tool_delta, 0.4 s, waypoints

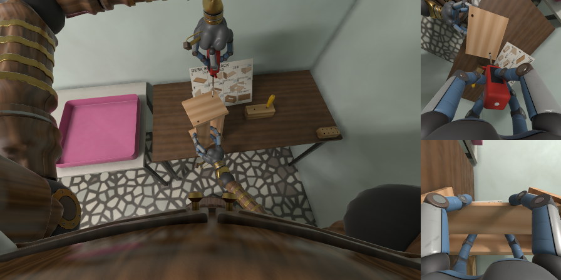R -37 908 449, -43 0 90, 64 -71 30, 116, tips 0 -69 179, 67 -1 179, -1 67 179, -66 1 179. L 12 515 587, 1 100 8, -100 1 8, 31, tips 0 25 176, 15 -12 173, -21 -25 176, -34 13 179. Base. Camera 1077, 0 91 42, 100 0 0

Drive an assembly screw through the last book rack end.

R500500500500500500411t500540488i444502479m502445479r554498479 L500500499500500500485t505472482i472509479m511539475r556492455 B500500500
